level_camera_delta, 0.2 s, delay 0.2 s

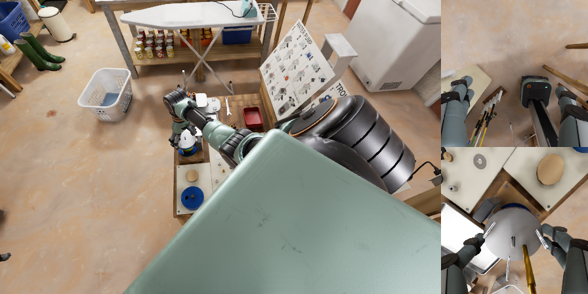R -156 746 527, -2 100 2, -63 0 -77, 87, tips 0 -55 146, 12 49 147, -12 50 146. L -597 588 -8, 0 100 0, 64 0 77, 126, tips 0 75 145, 12 -74 147, -12 -74 147. Base. Head -50 57. Camera 1674, 0 84 54, 100 0 0

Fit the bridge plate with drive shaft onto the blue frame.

R500482500500502500502t500498500i500502500m500502500 L500500500 B500500500
